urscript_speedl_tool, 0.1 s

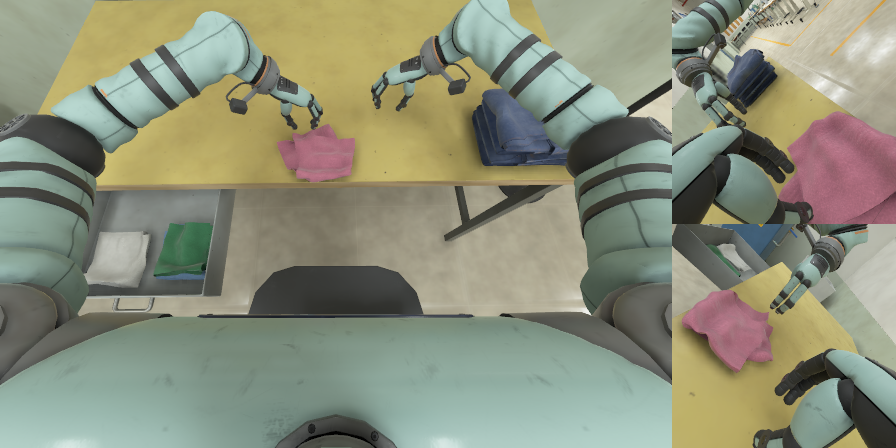R 128 425 446, -7 100 1, -98 -7 17, 36, tips 12 15 104, 17 64 105, 3 64 105. L -77 430 392, 4 100 0, -100 4 -8, 30, tips 13 -18 104, 18 -61 105, 4 -61 105. Base. Head 0 63. Camera 1322, 0 95 32, 100 0 0

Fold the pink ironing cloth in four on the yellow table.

speedl(in_tool([-0.051, -0.038, -0.003, 0.03, 0.03, -0.27]), a=5) # right
rq_move(140) # right
set_thumb([0.000, 0.000, 0.000]) # right
set_index([0.000, 0.000, 0.000]) # right
set_middle([0.000, 0.000, 0.000]) # right
speedl(in_tool([-0.006, -0.144, 0.022, -0.05, 0.02, 0.16]), a=5) # left
rq_move(153) # left
set_thumb([0.000, 0.000, 0.000]) # left
set_index([0.000, 0.000, 0.000]) # left
set_middle([0.000, 0.000, 0.000]) # left
set_base([0.000, 0.000, 0.00])
set_head([0.00, 0.00])
